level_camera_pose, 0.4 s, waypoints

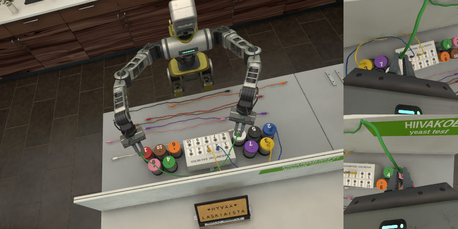R -330 1044 393, 20 85 -49, -92 0 -38, 12. L 142 1047 461, -19 85 -48, -95 -3 32, 12. Base. Camera 1351, -15 86 49, 99 17 0
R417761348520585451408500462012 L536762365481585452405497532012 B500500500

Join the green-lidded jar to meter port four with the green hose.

R435768347525583450410502457000 L497770362470585456411492546000
